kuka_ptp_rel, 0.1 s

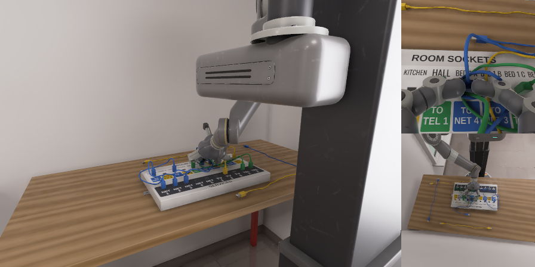R joints 55 88 28 129 11 -84 66, 526 -80 71, 79 -11 -60, -12 -99 2, 7, tips 0 -16 158, 30 126 156, 0 14 162, -30 126 156. Torso joints 971. Base. Camera -260 406 404, 83 -51 -23, -52 -85 -1

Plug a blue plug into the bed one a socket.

PTP_REL {A1 -0.12, A2 0.32, A3 -0.07, A4 -0.34, A5 -0.07, A6 -0.01, A7 0.01}
GRIP(0.0)
